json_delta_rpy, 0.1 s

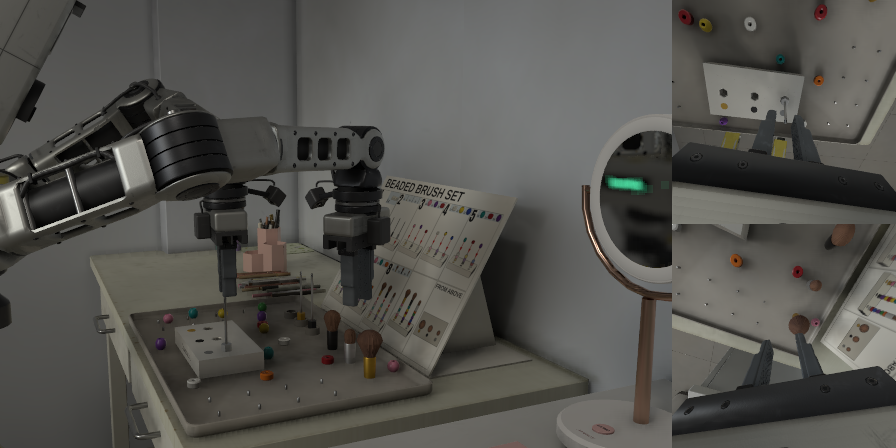R 559 -177 887, 0 1 -100, 75 66 1, 31. L 391 -60 884, 1 -1 -100, 0 -100 1, 22. Base. Camera 227 -1116 1147, 30 94 -16, 95 -30 0

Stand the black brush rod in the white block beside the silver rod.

{"left": {"position": {"x": 16.4, "y": 11.9, "z": 8.2}, "rotation": {"roll": 0.0, "pitch": -0.1, "yaw": -0.5}}}
